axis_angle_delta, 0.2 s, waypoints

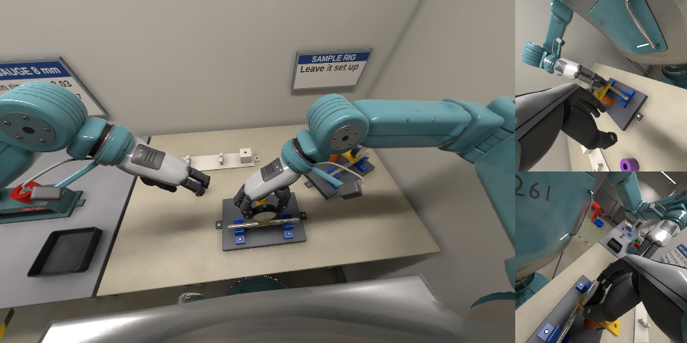R 304 -37 952, -11 0 -99, -5 100 1, 52, tips 16 13 125, 22 80 126, 3 78 125. L 358 130 981, 16 -3 -99, 19 98 0, 44, tips 16 -17 124, 21 -76 126, 4 -76 125. Base. Head -6 55. Camera 157 -8 1309, 57 -6 -82, -10 -99 0

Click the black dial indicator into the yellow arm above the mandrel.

right position: 0.0 0.0 0.5; rotation: -0.73 0.50 0.45 0.1; gripper: 5.8; thumb: 0.0 -0.5 0.0; index: 0.0 0.5 0.0; middle: 0.0 0.6 0.0
left position: 0.0 0.0 0.0; gripper: 4.4; thumb: 0.0 0.0 0.0; index: -0.1 0.0 0.0; middle: 0.0 -0.1 0.0
base: 0.0 0.0 0.0
